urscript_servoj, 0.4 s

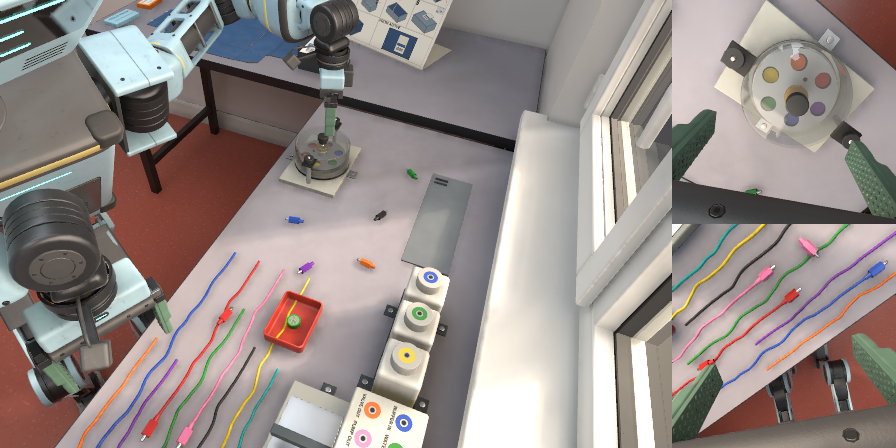R joints 144 10 -88 87 -72 96 -102, 499 9 199, 0 0 -100, 0 -100 0, 110. L joints 108 126 -63 116 105 -96 -137, 227 600 158, 0 -1 -100, -76 65 -1, 110. Torso joints 254. Base. Camera 858 3 732, -48 49 -73, 67 74 6
servoj([2.5219, 0.1812, -1.5362, 1.5146, -1.2625, 1.6771, -1.7852]) # right
rq_move(0) # right
servoj([1.8875, 2.2063, -1.1063, 2.0299, 1.8365, -1.6670, -2.3966]) # left
rq_move(0) # left
set_torso([0.254])
set_base([0.000, 0.000, 0.0000])

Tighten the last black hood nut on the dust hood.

servoj([2.5202, 0.1815, -1.5373, 1.5149, -1.2633, 1.6761, -1.7855]) # right
servoj([1.8120, 2.2174, -1.0796, 1.8418, 1.8445, -1.6710, -1.9545]) # left
set_base([0.000, 0.000, 0.0001])
